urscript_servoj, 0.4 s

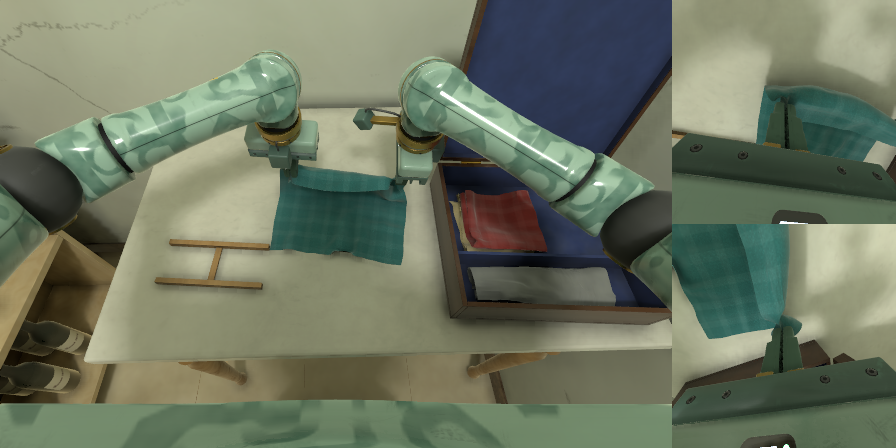R joints 61 24 -61 92 89 -118 9, 527 -123 100, 18 0 -98, 98 -7 18, 2. L joints 71 20 -74 83 90 -107 89, 546 86 99, 18 0 -98, -8 -100 -1, 2. Torso joints 344. Base. Head 0 58. Camera 133 0 566, 53 0 -85, 0 -100 0
servoj([1.0660, 0.4196, -1.0728, 1.6019, 1.5467, -2.0552, 0.1508]) # right
rq_move(251) # right
servoj([1.2363, 0.3452, -1.2931, 1.4549, 1.5713, -1.8588, 1.5460]) # left
rq_move(250) # left
set_torso([0.344])
set_base([0.000, 0.000, 0.0000])
set_head([0.0007, 1.0125])

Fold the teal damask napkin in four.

servoj([1.0030, 0.4529, -1.1005, 1.7158, 1.6257, -2.1154, 0.3056]) # right
rq_move(247) # right
servoj([1.1934, 0.3988, -1.3247, 1.5647, 1.6348, -1.8920, 1.5977]) # left
rq_move(245) # left
set_torso([0.346])
set_base([0.000, 0.000, 0.0004])
